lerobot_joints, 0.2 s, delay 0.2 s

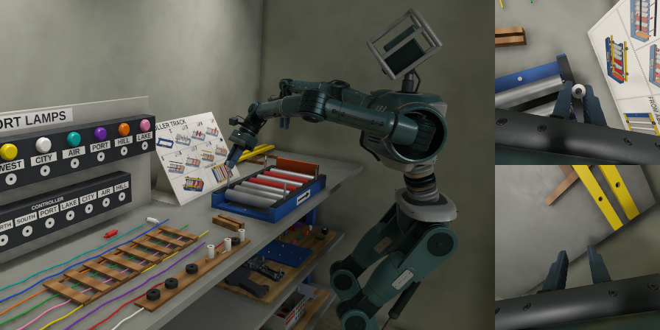R joints 112 66 -121 36 -76 90 -71, 429 -681 971, 0 0 -100, 63 -78 0, 30. L joints 104 4 -113 66 -100 79 99, 618 54 958, 44 29 -85, 56 -83 1, 18. Torso joints 356. Base. Camera 449 1520 1365, 7 -96 -27, -100 -8 4
{"right_j1.pos": 111.6, "right_j2.pos": 66.3, "right_j3.pos": -121.2, "right_j4.pos": 36.5, "right_j5.pos": -75.7, "right_j6.pos": 90.2, "right_j7.pos": -70.9, "right_grip.pos": 28, "left_j1.pos": 104.1, "left_j2.pos": 3.6, "left_j3.pos": -113.0, "left_j4.pos": 66.4, "left_j5.pos": -100.0, "left_j6.pos": 78.8, "left_j7.pos": 98.6, "left_grip.pos": 16, "t1.pos": 355.8, "forward.pos": 0.0, "left.pos": 0.0, "turn_left.pos": 0.0}

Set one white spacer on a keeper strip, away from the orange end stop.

{"right_j1.pos": 111.6, "right_j2.pos": 66.3, "right_j3.pos": -121.2, "right_j4.pos": 36.6, "right_j5.pos": -75.7, "right_j6.pos": 90.2, "right_j7.pos": -70.9, "right_grip.pos": 28, "left_j1.pos": 103.5, "left_j2.pos": 3.4, "left_j3.pos": -113.1, "left_j4.pos": 65.4, "left_j5.pos": -99.7, "left_j6.pos": 78.9, "left_j7.pos": 97.7, "left_grip.pos": 7, "t1.pos": 355.8, "forward.pos": 0.1, "left.pos": 0.1, "turn_left.pos": 0.0}
